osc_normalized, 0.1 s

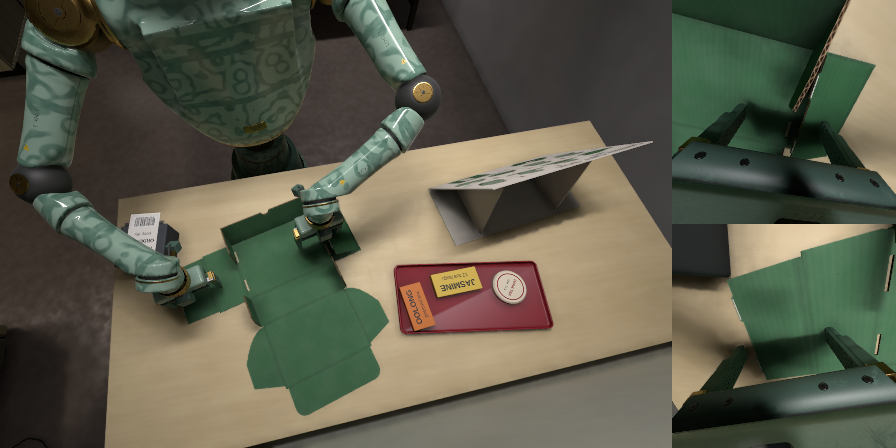R 466 -280 16, 1 -2 -100, -9 100 -2, 109. L 432 68 42, 0 -5 -100, -9 99 -5, 100. Base. Camera 724 -5 853, -35 15 -92, 35 94 2

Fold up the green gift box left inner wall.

[0.000, 0.000, 0.000, 0.000, 0.000, 0.000, -0.98, -0.002, 0.067, 0.056, 0.025, 0.003, 0.000, -0.93, 0.000, 0.000, 0.000]
